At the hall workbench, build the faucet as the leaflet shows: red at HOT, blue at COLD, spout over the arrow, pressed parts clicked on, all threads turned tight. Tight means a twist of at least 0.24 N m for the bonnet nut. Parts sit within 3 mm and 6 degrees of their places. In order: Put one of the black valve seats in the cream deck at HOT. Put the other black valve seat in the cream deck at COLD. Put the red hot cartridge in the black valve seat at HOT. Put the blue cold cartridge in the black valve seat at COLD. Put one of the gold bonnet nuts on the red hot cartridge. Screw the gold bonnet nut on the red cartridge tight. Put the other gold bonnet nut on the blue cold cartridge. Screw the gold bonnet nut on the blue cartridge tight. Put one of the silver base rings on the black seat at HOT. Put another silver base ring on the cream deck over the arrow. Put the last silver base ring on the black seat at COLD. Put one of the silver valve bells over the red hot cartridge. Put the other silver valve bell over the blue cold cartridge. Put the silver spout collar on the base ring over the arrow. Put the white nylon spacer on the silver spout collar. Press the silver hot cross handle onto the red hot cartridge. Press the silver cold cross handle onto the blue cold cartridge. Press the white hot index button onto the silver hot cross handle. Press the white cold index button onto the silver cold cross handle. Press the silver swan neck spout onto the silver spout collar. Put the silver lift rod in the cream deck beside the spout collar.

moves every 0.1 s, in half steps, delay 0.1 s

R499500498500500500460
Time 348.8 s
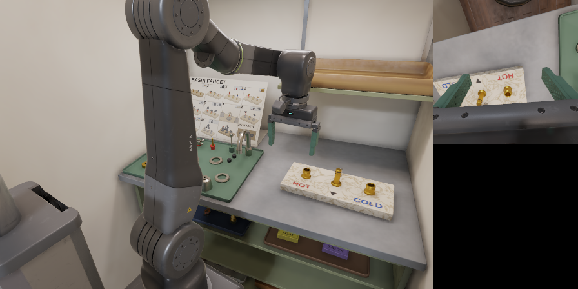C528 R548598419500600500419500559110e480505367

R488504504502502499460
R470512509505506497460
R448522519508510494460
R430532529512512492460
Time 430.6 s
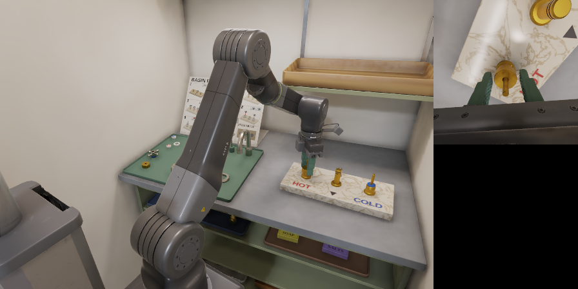C528 R572639451500600500527500404042e512528405

hold
R499498498500496500500
hold
hold
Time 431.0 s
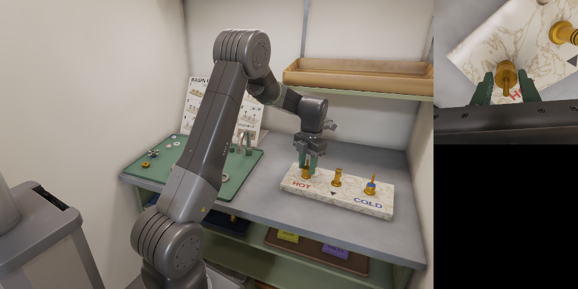C528 R572639451500600500546500411033e512528405

hold
hold
R499498498502548499500
R499498498502594499500
R499498498500612500500
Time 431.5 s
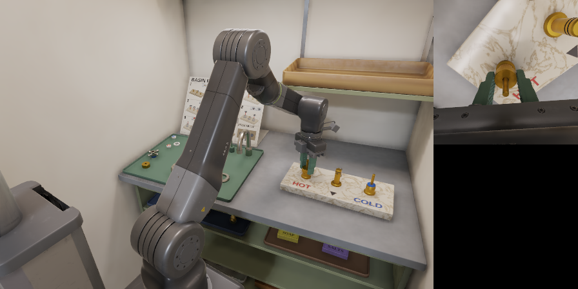C528 R572639451500600500514500401033e512527405

R499498498500612500500
R499498498500612500500
R499498498500614500500
R499498498500614500500
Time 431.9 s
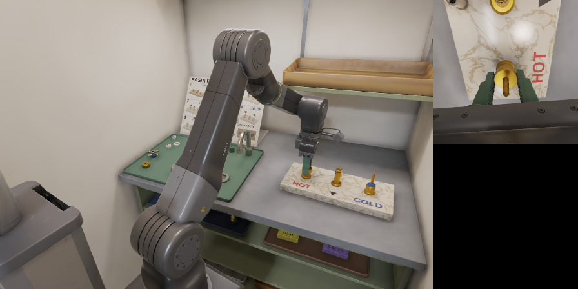C528 R572639451500600500435500424033e512528405

R499498498500612500500
R499498498500612500500
R498498497500614500500
R498498497500614500500
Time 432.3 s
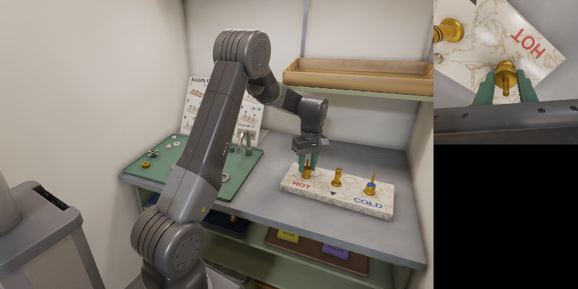C528 R572640451500600500400500499033e512528405

R498498497500614500500
R498498497500612500500
R498498497500612500500
R496498498500614500500
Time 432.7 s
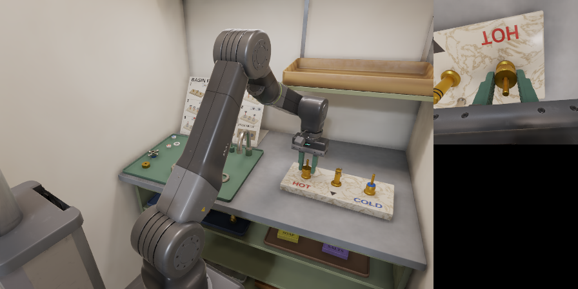C528 R573640451500600500433500575033e512528405

R496498498500614500500
R496498498500612500500
R496498498500612500500
R496498498500614500500
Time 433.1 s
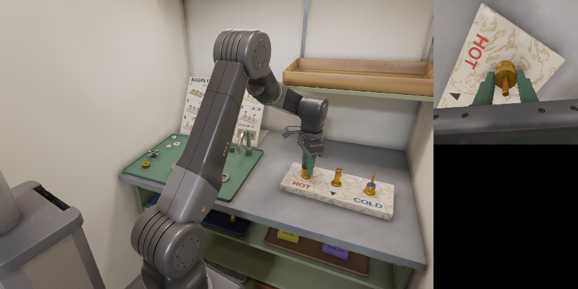C528 R573640451500600500512500599033e512528405

R496498498500610500500
R497498499500586500500
R497498499500562500500
R497498499500552500500
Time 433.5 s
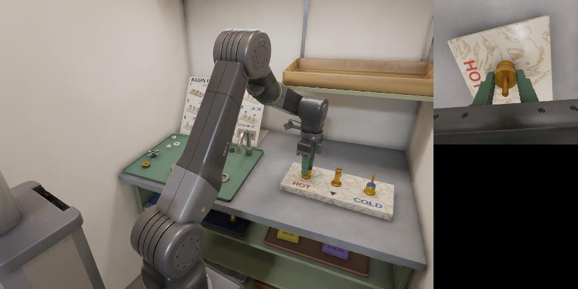C528 R573640451500600500570500571033e512528405

R497498499500550500500
R497498499500550500500
R499498498500496500500
hold
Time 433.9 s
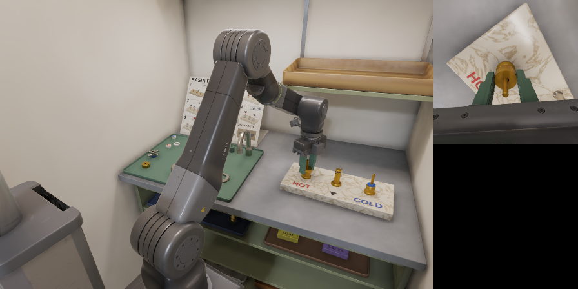C528 R572640451500600500584500554033e512528405

hold
hold
hold
R499498498500510500500
R499498498500524500500
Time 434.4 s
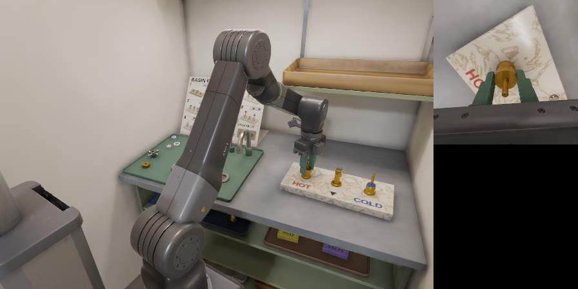C528 R572640451500600500583500556033e512528405

R499498498500534500500
R499498498500536500500
R497498499500536500500
R497498499500536500500
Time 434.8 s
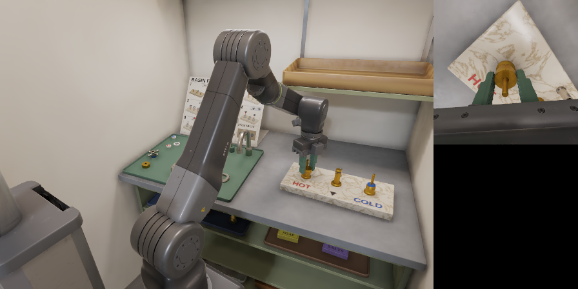C528 R572640451500600500593500536033e512528405

R499498498500536500500
R499498498500532500500
R499498498500520500500
hold
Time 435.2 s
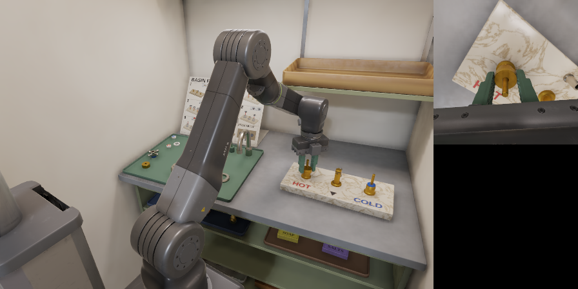C528 R572640451500600500599500516033e512528405

hold
R499498498500504500510
hold
hold
hold
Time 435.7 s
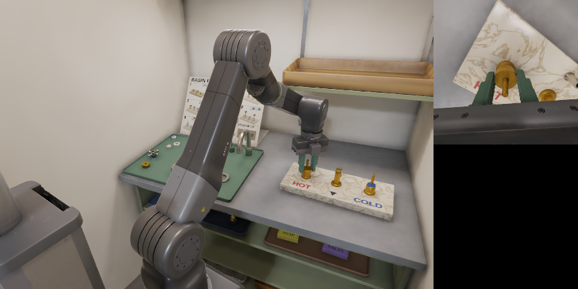C528 R572640451500600500599500515043e512528405

hold
hold
R497476499
R494452499500498500500
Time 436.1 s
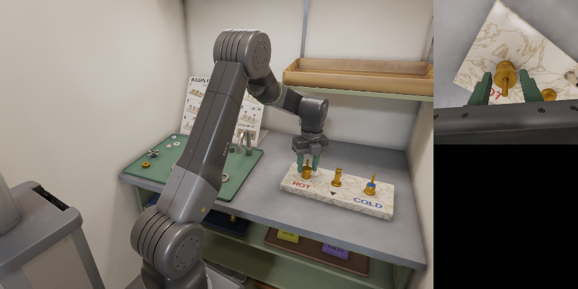C528 R572638451500600500599500514043e511527404

R478428503499488498500
R457420508499474498500
R428442516497458499500
R407474520496446498500
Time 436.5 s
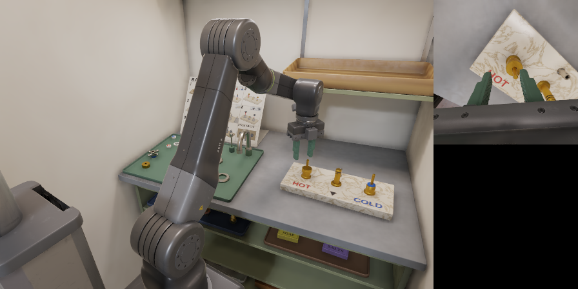C528 R563623453501600499595500533043e502520400

R398488524496440498500
R397488523496438498500
R398490524496438498500
R398492524496438498500
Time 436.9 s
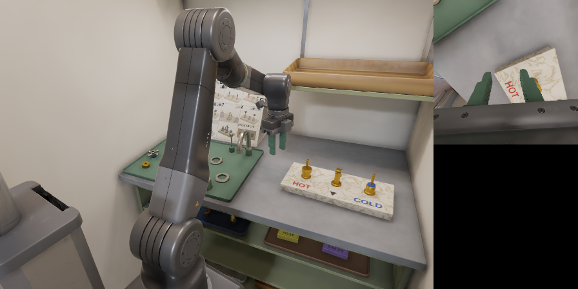C528 R541621459504600497570500572043e490516398

R398492524498438497500
R398492524498438497500
R398494524498440497500
R398496524499440496500
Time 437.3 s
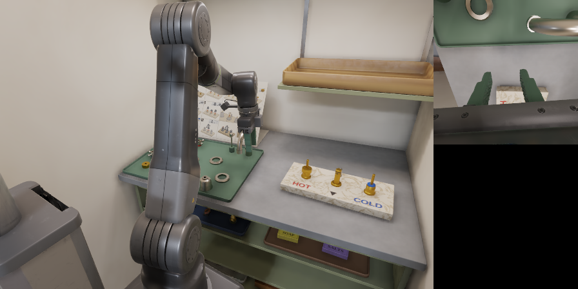C528 R519620465509600497530500596043e479513396

R399496523499438496500
R399498523499438496500
R399498526501440497500
R398500524501440497500
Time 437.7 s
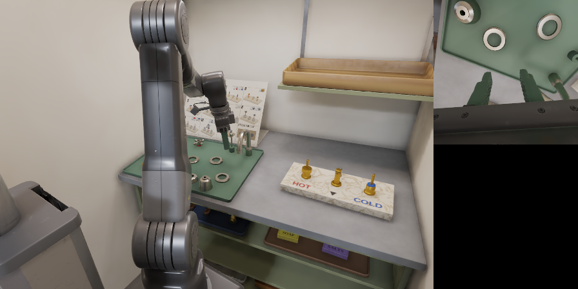C528 R497620471513599502483500599043e469511395

R399500526502438496500
R399502526502438496500
R397508527503440498500
R397514527503440498500
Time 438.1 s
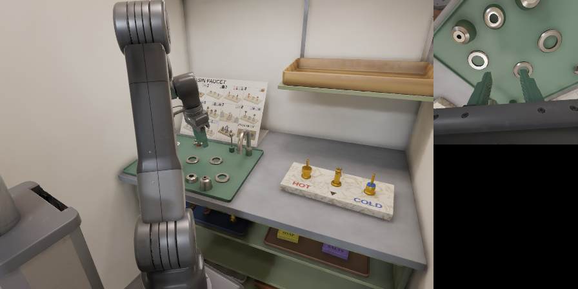C528 R474621477514599509440501580043e461512395

R396518525503438498500
R396522525503438498500
R396528525504438499500
R397534527504440499500
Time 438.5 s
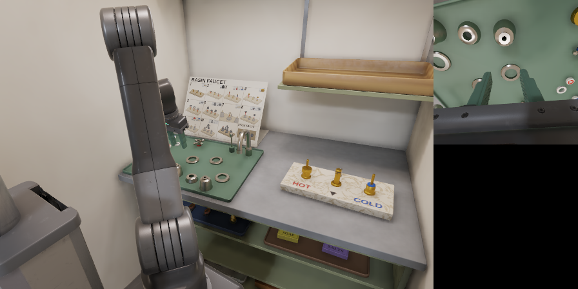C528 R451626483510598517410501544043e452514399

R398538524504440499500
R398540524504438502500
R401540525504440502500
R407538523504446502500
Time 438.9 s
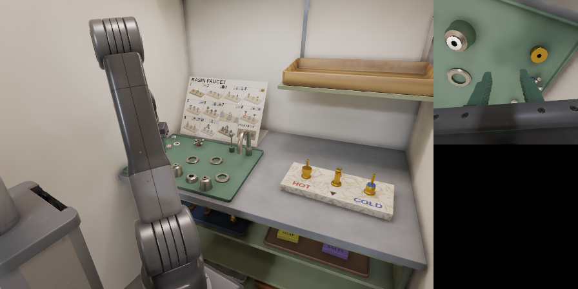C528 R429635489501598522400501500043e443520406

R426530517504456502500
R451520510504470502500
R476508504503486501500
hold
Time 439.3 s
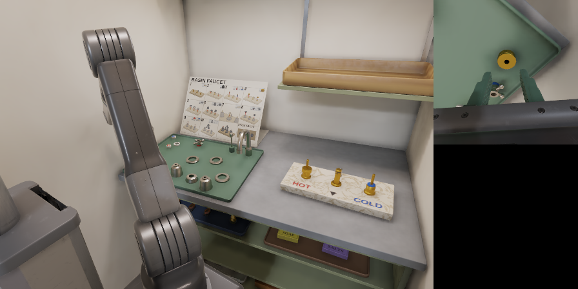C528 R417640492495597524403501476043e438524409

hold
hold
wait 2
R503498498
R505498497
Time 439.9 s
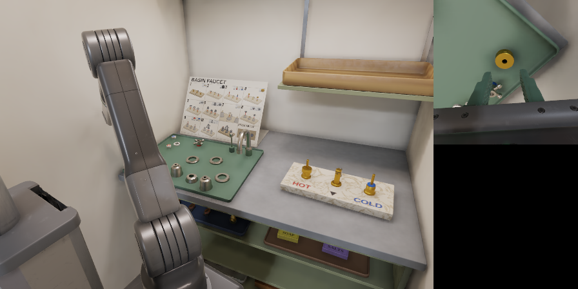C528 R417640492495597524403501476043e438524409

hold
hold
hold
R502512499
R502526499498500501500
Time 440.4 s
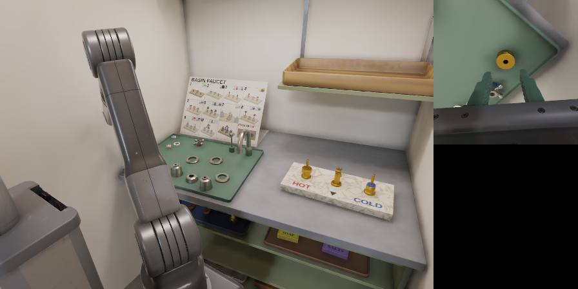C528 R417640492495597524403501476043e438524410

R500536500
R500538500
R501534497
R501524497
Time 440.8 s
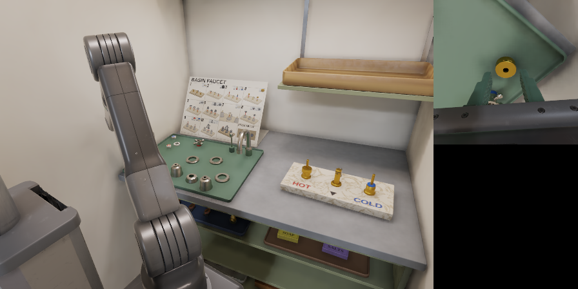C528 R417648493494597523403500476043e436528414

R501512497
hold
hold
R502498499500500500483
hold
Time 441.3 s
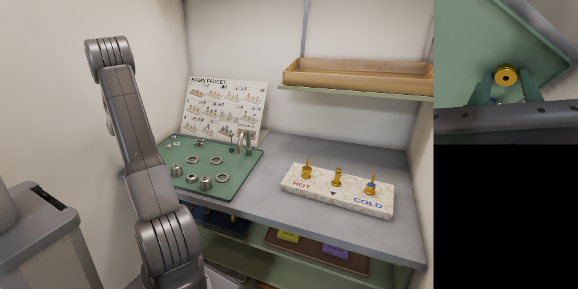C528 R417650492494597523403500476043e435528415

hold
hold
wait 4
R503478498
R511454495
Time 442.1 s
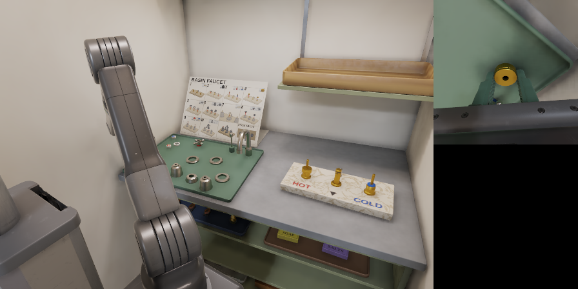C528 R417650492495597523403500476033e436528414

R537438487501504502500
R565436477500508500500
R583442472500510500500
R591452469500510500500
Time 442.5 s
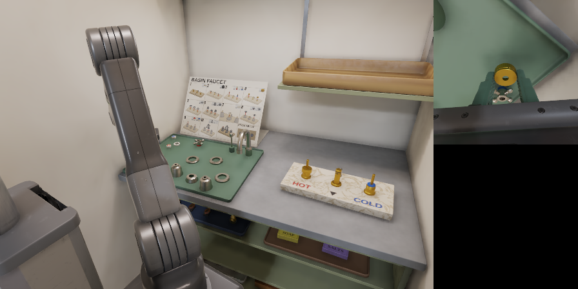C528 R427637489495597524402500480033e445519405

R595456469499510498500
R597456467499510498500
R597456467500510500500
R595458469500512500500
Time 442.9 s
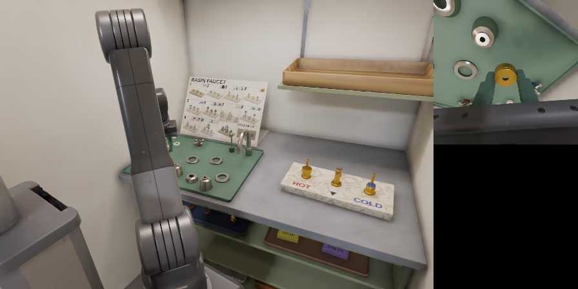C528 R447628482497597524401500487033e455512395

R597460467499512498500
R597464467499510498500
R598468466500512500500
R601472467502512499500
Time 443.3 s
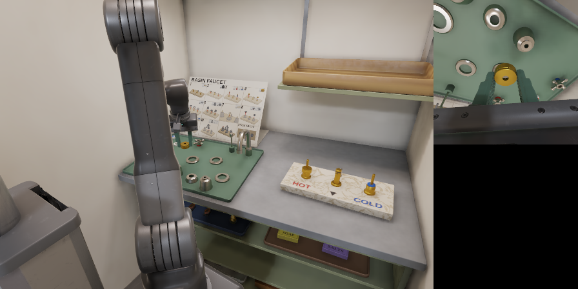C528 R468620475498597524400499496033e464508386

R603476466501512497500
R603482466499512498500
R601486467499512498500
R603490466500512500500
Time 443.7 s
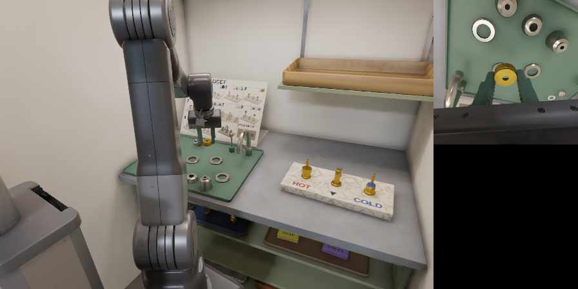C528 R491615468501597524400500505033e470506380

R603494466500512500500
R603496466499512498500
R603498466499512498500
R603500466499512498500
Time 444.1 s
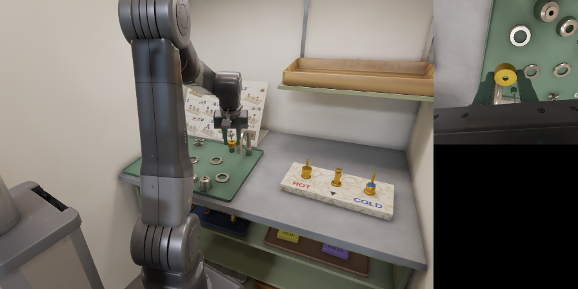C528 R513614461503597524401500514033e475506378

R603500466499512498500
R603500466500510500500
R603500466502510499500
R603502466501512497500
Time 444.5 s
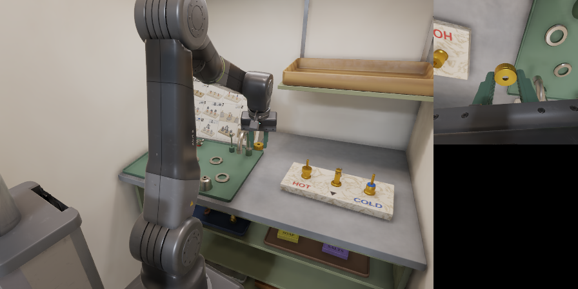C528 R536614453504597523402499522033e483508380

R601502467499512498500
R601504467499512498500
R603506466499512498500
R603508466500512500500
